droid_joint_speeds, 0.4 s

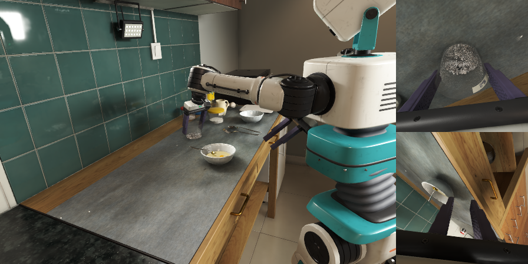R joints 99 11 -113 136 22 -44 53, 260 162 86, 18 79 -59, -91 -9 -41, 36. L joints 99 36 -114 62 90 -63 47, 677 345 42, 34 12 -93, -33 95 0, 93. Torso joints 392. Camera -477 681 456, 90 -28 -34, -32 -94 -6

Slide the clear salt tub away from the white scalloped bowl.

[0.00, 0.00, 0.00, 0.00, 0.00, 0.00, 0.00, 0.72, 0.00, 0.00, 0.00, -0.01, 0.00, 0.00, -0.01, 0.08, 0.000]
